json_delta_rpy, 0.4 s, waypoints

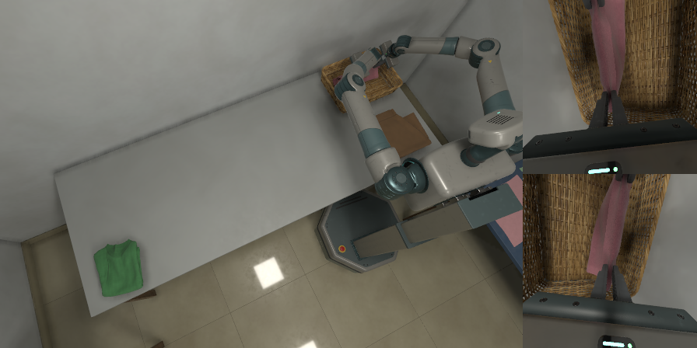R 805 -216 117, 34 3 -94, 93 9 34, 12. L 788 -32 117, 34 4 -94, -94 -8 -34, 9. Base. Camera -63 832 1519, 30 -14 -94, -34 -94 3

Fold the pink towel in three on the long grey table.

{"right": {"position": {"x": 0.2, "y": 0.1, "z": 3.7}, "grip": 0.05}, "left": {"position": {"x": -1.1, "y": -0.6, "z": 5.4}, "rotation": {"roll": -0.5, "pitch": 0.9, "yaw": 0.5}, "grip": 0.05}}
